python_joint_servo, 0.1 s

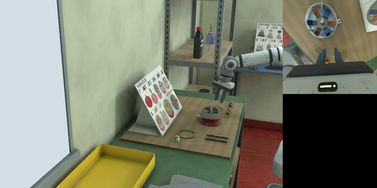R joints -23 4 99 -2 66 -52, 503 181 118, 18 4 -98, 96 -24 17, 27. Torso joints 239. Base. Camera -25 1949 799, 48 -81 -34, -86 -51 0
arm.servo_j([-0.406, 0.077, 1.722, -0.042, 1.158, -0.912])
arm.gripper.move(0.027)
torso.move(0.239)
base.move(0.000, 0.000, 0.000)

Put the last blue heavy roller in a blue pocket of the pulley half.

arm.servo_j([-0.363, 0.006, 1.823, -0.049, 1.058, -0.798])
